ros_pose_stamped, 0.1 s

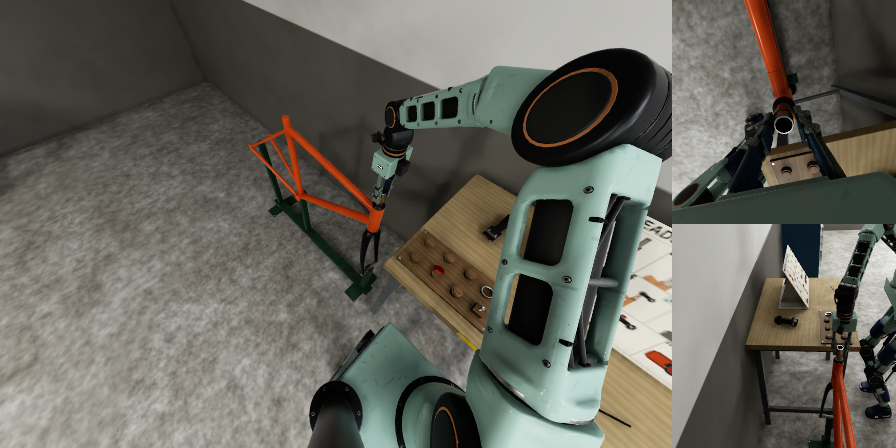R 408 431 104, 0 0 -100, 100 -1 0, 34. Base. Camera -33 185 683, 36 39 -85, 73 -68 0
pose: {position: {x: 0.4079, y: 0.4314, z: 0.1038}, orientation: {x: -0.711, y: -0.703, z: -0.001, w: 0.002}}
gripper: {position: 0.0339}
base: {forward: 0.0000, left: 0.0000, turn_left: 0.000}

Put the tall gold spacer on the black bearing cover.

pose: {position: {x: 0.4072, y: 0.4307, z: 0.0848}, orientation: {x: -0.711, y: -0.703, z: 0.001, w: 0.003}}
gripper: {position: 0.0249}
base: {forward: -0.0001, left: -0.0002, turn_left: 0.000}
